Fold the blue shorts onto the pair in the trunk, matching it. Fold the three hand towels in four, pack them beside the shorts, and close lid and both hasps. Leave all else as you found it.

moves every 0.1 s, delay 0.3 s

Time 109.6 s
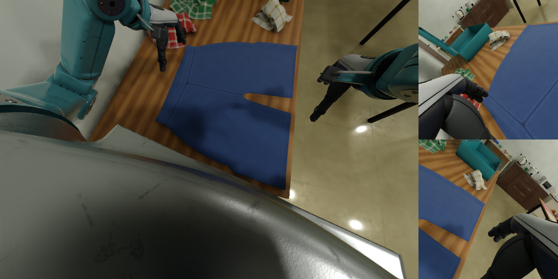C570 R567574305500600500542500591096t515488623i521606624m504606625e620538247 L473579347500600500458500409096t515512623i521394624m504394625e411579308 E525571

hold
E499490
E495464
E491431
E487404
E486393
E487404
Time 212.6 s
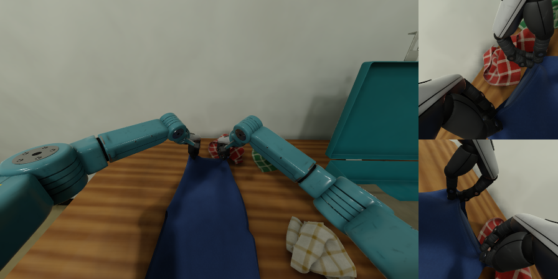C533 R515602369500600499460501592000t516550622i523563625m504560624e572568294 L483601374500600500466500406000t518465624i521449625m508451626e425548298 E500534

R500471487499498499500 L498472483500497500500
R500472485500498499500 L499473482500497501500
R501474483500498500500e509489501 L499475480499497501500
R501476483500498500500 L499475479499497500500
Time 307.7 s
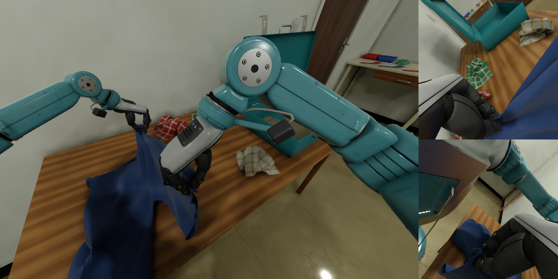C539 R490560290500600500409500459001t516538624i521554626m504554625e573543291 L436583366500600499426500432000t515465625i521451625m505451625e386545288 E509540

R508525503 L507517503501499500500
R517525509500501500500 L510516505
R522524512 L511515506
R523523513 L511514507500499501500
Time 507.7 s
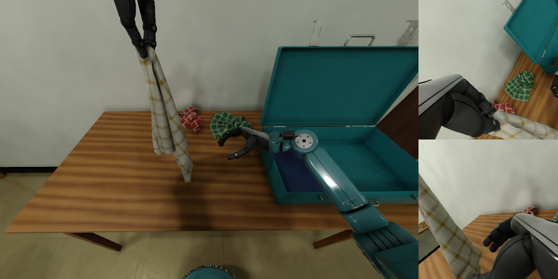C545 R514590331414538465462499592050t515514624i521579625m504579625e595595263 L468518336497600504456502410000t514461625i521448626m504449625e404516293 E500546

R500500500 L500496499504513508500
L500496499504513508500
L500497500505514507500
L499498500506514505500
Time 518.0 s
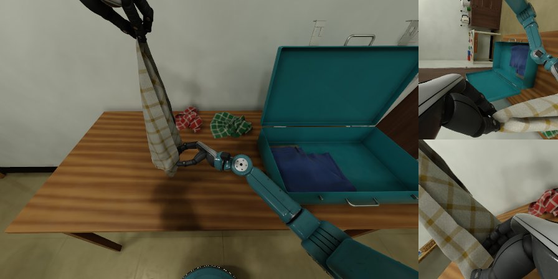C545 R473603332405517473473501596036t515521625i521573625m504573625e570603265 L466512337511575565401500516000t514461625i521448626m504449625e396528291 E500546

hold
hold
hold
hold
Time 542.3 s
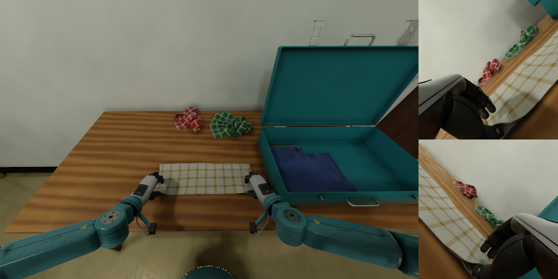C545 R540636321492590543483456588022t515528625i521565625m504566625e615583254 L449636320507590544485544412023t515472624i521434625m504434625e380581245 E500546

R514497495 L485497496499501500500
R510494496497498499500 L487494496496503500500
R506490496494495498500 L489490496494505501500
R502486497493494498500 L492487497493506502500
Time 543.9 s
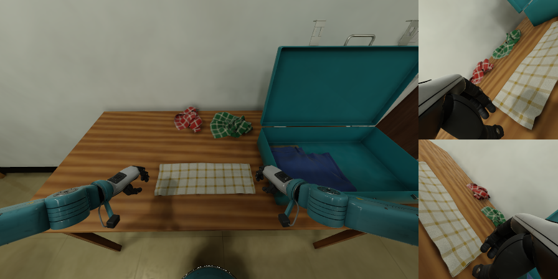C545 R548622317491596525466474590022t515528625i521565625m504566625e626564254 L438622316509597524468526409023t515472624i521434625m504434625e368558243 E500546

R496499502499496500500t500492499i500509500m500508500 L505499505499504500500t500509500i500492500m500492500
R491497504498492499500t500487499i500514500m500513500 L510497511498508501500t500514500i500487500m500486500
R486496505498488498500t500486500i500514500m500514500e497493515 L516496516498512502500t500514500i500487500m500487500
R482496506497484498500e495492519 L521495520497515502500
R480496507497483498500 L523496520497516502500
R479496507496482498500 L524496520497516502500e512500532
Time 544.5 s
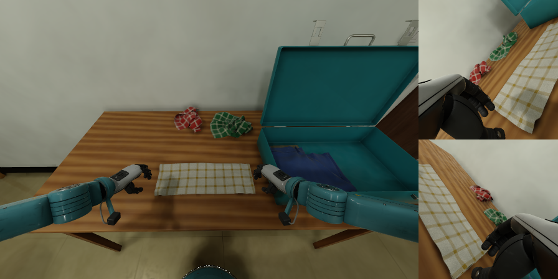C545 R546622318490597523461475589036t515522624i521573625m504573625e626564255 L440622318509597522463524410037t515479624i521427625m504427625e369559246 E500546

R478497506496482498500 L525497518497516502500
R477498506497482498500 L526497518497517502500
R476499505497483498500 L526499516497517502500
R476500505497483498500 L526499515497517502500
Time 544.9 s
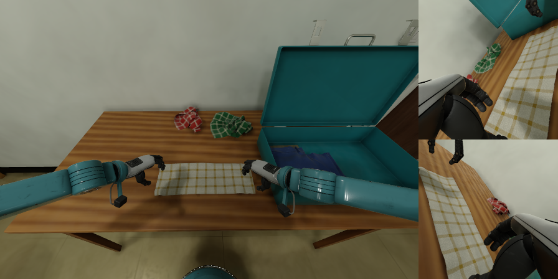C545 R538620320489598516440481577054t515512624i521582625m504582625e623561264 L450620326511598516443519420054t515488624i521419625m504419625e373560257 E500546

R475501505498483497500 L527500513498517503500
R474501504498483497500 L528501512499517503500
R473502503498483497500 L529504511499518503500
R472504504499483497500e472490528 L529504512499518503500
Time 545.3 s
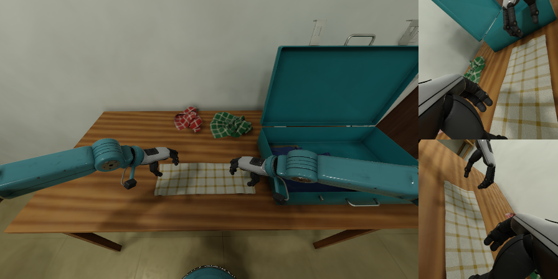C545 R528619322489599508421486560055t515512624i521582625m504582625e617558275 L461619332511599509425514436055t515488624i521419625m504419625e381559271 E500546

R471506504499483496500 L530506511499518504500
R471507503499483496500 L530506511499517504500
R470508502499483497500 L531508510499517503500
R470508503499484497500 L531508509499517503500
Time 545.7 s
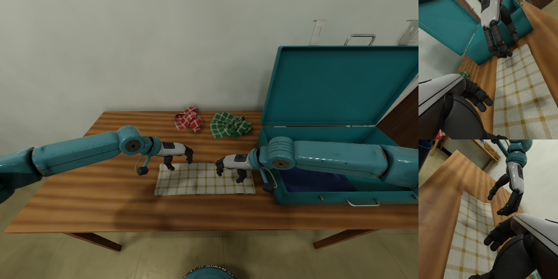C545 R517621323492600504408491539055t515512624i521582625m504582625e607554286 L473621337508600505410509457055t515488624i521419625m504419625e392560283 E500546

R471508502499485497500 L529509506499516503500
R474508502499487498500 L526507505500514503500
R480506501500490498500 L520506504500511502500
R486505501500493499500 L515505503500508501500
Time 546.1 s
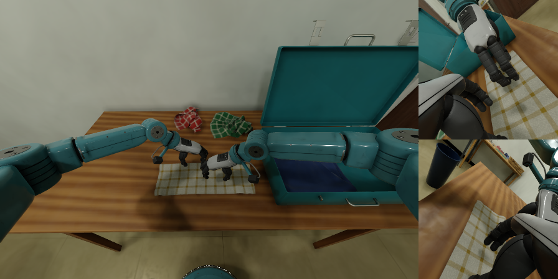C545 R505624325497600501401497516055t515512624i521582625m504582625e593554296 L485624341503600501402504481055t515488624i521419625m504419625e407562293 E500546

R492503500500496499500 L508503501500504501500
hold
hold
hold
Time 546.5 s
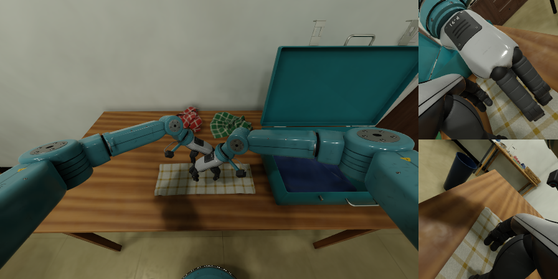C545 R496627325500600500400500500055t515512624i521582625m504582625e582557299 L494627343501600500400501498055t515488624i521419625m504419625e420564297 E500546

R500510500 L500511500e502502500
R500520500500500501500 L500521500
R500526500 L499527500
R500523501e495511497 L500524501
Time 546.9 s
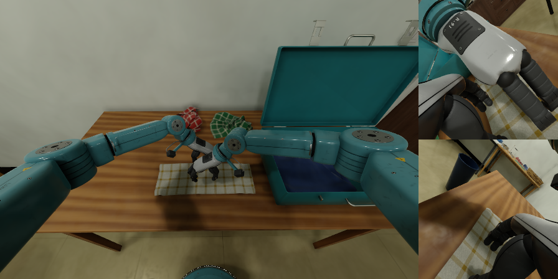C545 R495627325500600500400500499055t515512624i521582625m504582625e581558299 L495627343500600500400500499055t515488624i521419625m504419625e421564297 E500546

R500515500501500500500 L500515500
L500505500
hold
L500500500
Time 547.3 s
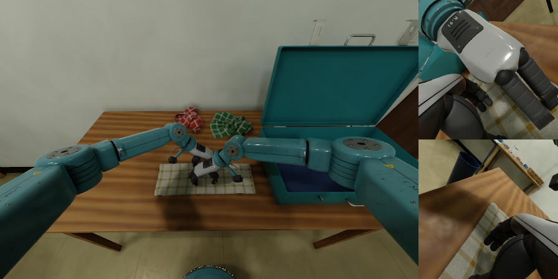C545 R495636325500600499400500499055t515512624i521582625m504582625e579563298 L495636343500600500400500499055t515488624i521419625m504419625e424568296 E500546

hold
R500501500 L500501500
R500503500 L500503500
R500504500 L500504500
R500503500 L500504500
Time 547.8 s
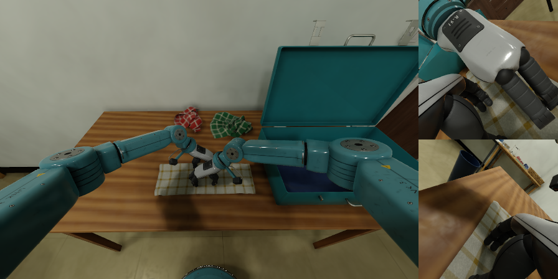C545 R495638325500600500400500499055t515512624i521582625m504582625e579563298 L495638343500600500400500499055t515488624i521419625m504419625e425569296 E500546

R500503500 L500504500
R500504500 L500505500
Lm501499501
Rm500500501 Lt500499500i500499501
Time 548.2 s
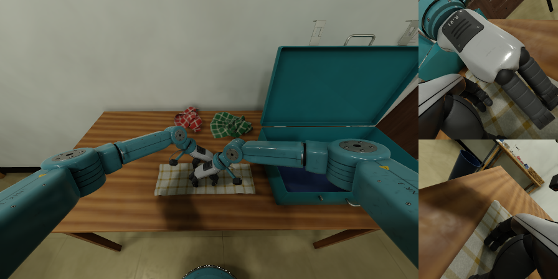C545 R495639325500600500400500499055t515512624i521582625m504582625e578564298 L495639343500600500400500499055t515489624i521419625m504419625e425570296 E500546

L499505500500500500500i500498501m501498501
Rt499500501
Rt499501501i500501501
Lt500498500m500498501
Li500498500
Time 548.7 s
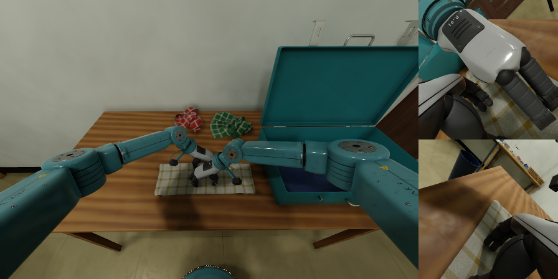C545 R495639325499600501400499499055t515511624i521581625m504581625e578564298 L495639344501600500400501499055t515489624i521419626m505419625e425570296 E500546

R501504500t500504500i500495500m500495500 Lt500494500i500505500m499505500
L500504500
R501503500m500495500 Lm500505500
Ri500494500m500495500 Lt500495500i500506500m500505500
Rt500505500i500494500m500495500 Li500506500m500505500
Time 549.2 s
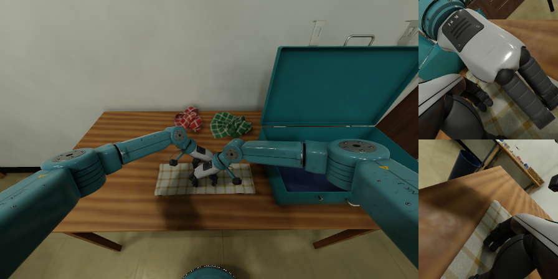C545 R495639325500600501400500499053t515512625i521580626m504580625e578564298 L495639344501600500400501499052t515487624i521420626m504420625e425570296 E500546

R501504500i500494500m500495500 Lt500496500i500506500m500505500
Rt500505500i500493500m500495500 Lt500496500i500507500m500505500
Rt500505500i500493500m500495500 Lt500496500i500507500m500505500
Rt500506500i500493500m500495500 L498505500t500496500i500507499m500505500
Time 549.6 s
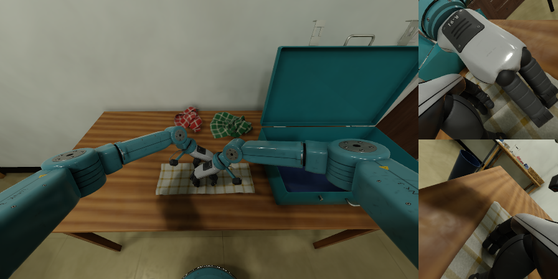C545 R495638325500600501400500499045t515514625i521574626m504574625e578564298 L495639344501600500400501499042t515483624i521425626m504426625e425570296 E500546

R501503499t500506500i500492500m500495500 Lt500496500i500507499m500505500
Rt500507499i500492499m500495500 Lt500495500i500507500m500505500
R501504500t500507499i500492499m500495500 Li500505500m500505500
R501504500t500507500i500492500m500495500 Lt500495500i500505500m500505500
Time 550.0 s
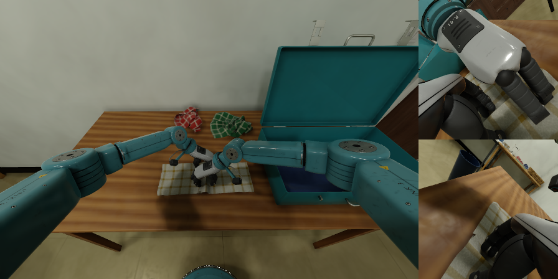C545 R495638325499600501400499499035t515518625i521568626m504568625e578564298 L495639344501600500400501499033t515479624i521432626m504432625e425570296 E500546

Ri500494500m500495500 Lt500495500i500507500m500505500
Rt500505500i500494500m500495500 L498504499t500495500m500505500
Rt500507500i500492500m500494500 Lt500494500i500506500m500505500
Rt500507500m500495500 L498505500t500494500i500507499m500505500
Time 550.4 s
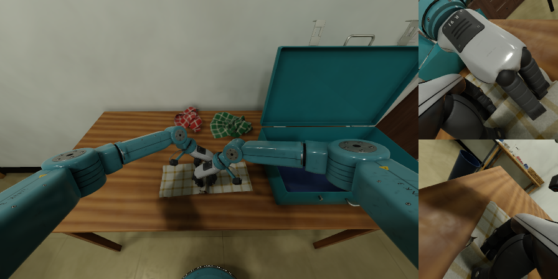C545 R495638325499600501400499499021t515524625i521559626m504562625e578564298 L495639344501600500400501499023t515476625i521437626m504438625e425570296 E500546

Rt500507500i500493499m500494500 Lt500494500i500507500m500505500
Rt500507499i500494498m500494499 Lt500494500i500506500m500505500
Rt500508499m500494499 Lt500494500i500506499m500505500
Rt500508499m500494500 Lt500494500i500507498m500505500
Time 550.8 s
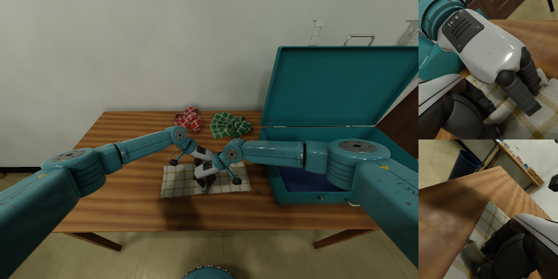C545 R495638325499600501400499499009t515530625i521552626m504555626e578564298 L495639344501600500400501499010t515470625i521445626m504444625e425570296 E500546

Rt500503499i499500500m500499500 Lt500493500m500505500
Rt501508498i499496499m500498499 Lt500496499i499503499m500501499
Rt501512497i499493498m501497498 Lt500491498i499506498m500503499
Rt501513496i499492497 Lt501486496i498510497m500505498
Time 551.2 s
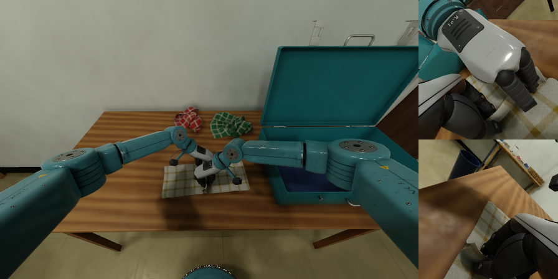C545 R495638326500600501400500499001t515533625i522549625m504550626e578564298 L495639344501600500400501499002t515465625i522449626m504449626e425570296 E500546

Lt501485496i499510496
Rm500496498 L499504500
hold
L498505500
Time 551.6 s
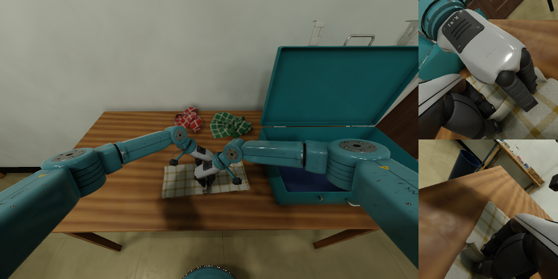C545 R495639326500600501400500499001t515534625i521549625m505550626e578564298 L495639344501600500400501499001t515465626i521449626m504449626e425570296 E500546

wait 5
L499504500
hold
L499505500
hold
hold
hold
L498504500
hold
hold
L499505500
hold
hold
hold
hold
L498504500
hold
hold
hold
hold
L499505500
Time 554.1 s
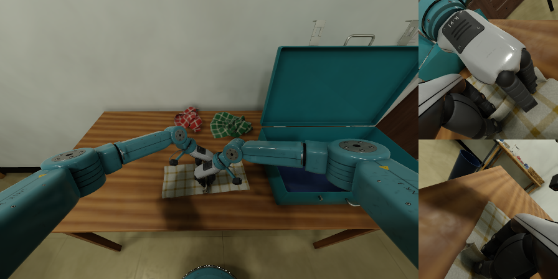C545 R495639325500600501400500499001t515533625i521549625m504550626e578564298 L495639344501600501400501499000t515464626i522449626m503449626e425570296 E500546

hold
hold
hold
L498504500
hold
hold
hold
L499505500
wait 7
R500499500 L498499500
R500492500 L499493500
R500484500 L500484500
R500477500 L500477500
R499475500 L500475500
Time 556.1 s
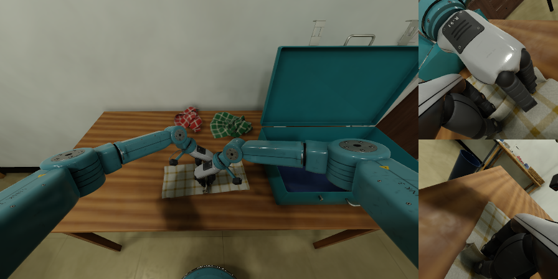C545 R495638325500600500400500499001t515533625i521549625m504550626e578564298 L495638343500600500400500499000t515464626i522449626m503449626e425570296 E500546

R499476500499500500500 L501475501
R499476501 L501476501499500501500
R499475500e502484504 L500476501
R499475500e502483504 L500475500
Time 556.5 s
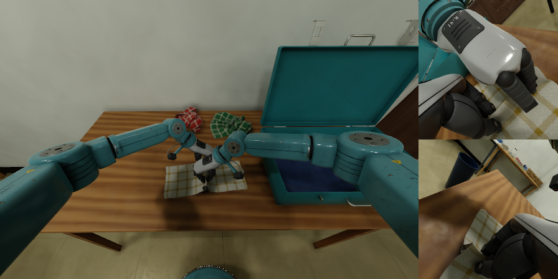C545 R495629325500600500400500499001t515533625i521549625m504550626e580560299 L495629343500600500400500499000t515464626i522449626m503449627e422566297 E500546

R499475501 L500475500
R499476502 L501476501e496485503
R499476502 L501476501m501506497
R500476502 L500476502
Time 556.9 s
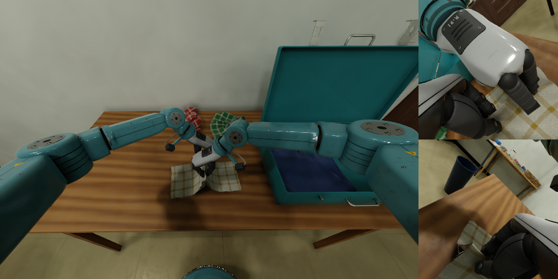C545 R494618325500600500400500499001t515533625i521549625m504550626e582553300 L495618343499600500400499499000t515464626i522449626m503449627e420561298 E500546

R500476502 L500475502
R499475503 L500475503
R499475503 L500476503
R499476503 L500476503
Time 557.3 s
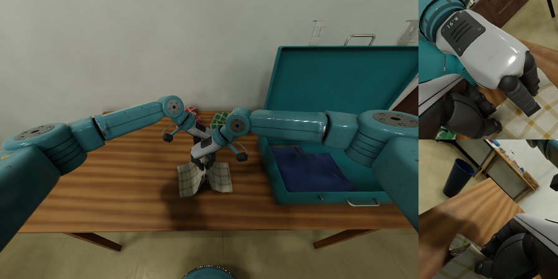C545 R494608326500600500400500499001t515533625i521549625m504550625e583548301 L495608344499600500400499499000t515464626i522449626m504449627e419555300 E500546

R499476503e500485501 L501476503
R499476503 L501476503
R500475502 L500475502
R500476502 L500475502e501485502
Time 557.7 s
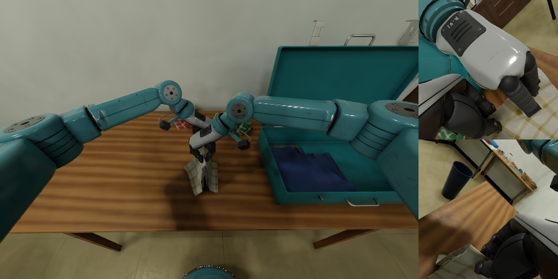C545 R494597327500600500400500499001t515533625i521549625m504550625e583543301 L495597345499600500400499499000t515464626i522449626m504449627e419550301 E500546

R500475503 L500476502e501484502
R500476503 L500476503
R500475502 L500476503
R500476502 L500475502
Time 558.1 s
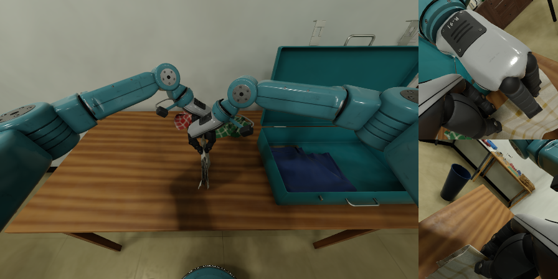C545 R494587328500600500400500499001t515533625i521549625m504550625e583538302 L496587346499600500400499499000t515464626i522449626m504449627e419545302 E500546

R500475502 L500475502
R500476502e497485500 L501475502
R500476503 L501477502
R500478502 L500478502
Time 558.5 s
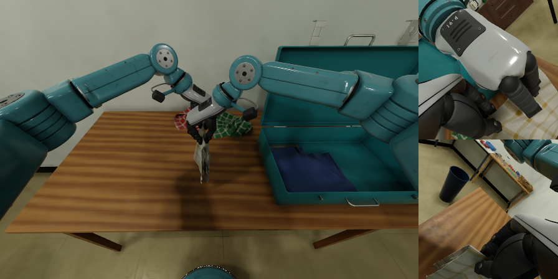C545 R494577329500600500400499499001t515533625i521549625m504550626e582533302 L495577347499600500400499499000t515464626i522449626m504449627e420539302 E500546

R500481502 L500481502
R500485502 L500485502
R500489501 L500490501
L500494501
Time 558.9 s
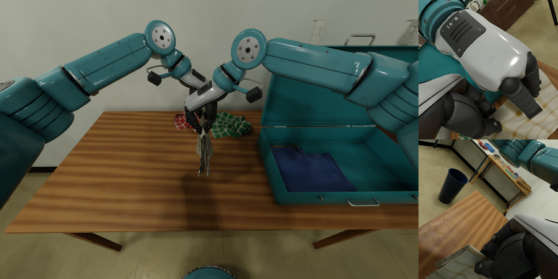C545 R494567330499600500400499499001t515533625i521549625m504550625e581527301 L496567348500600500400500499000t515464626i522449626m504449627e422534303 E500546

hold
R500500500
hold
hold
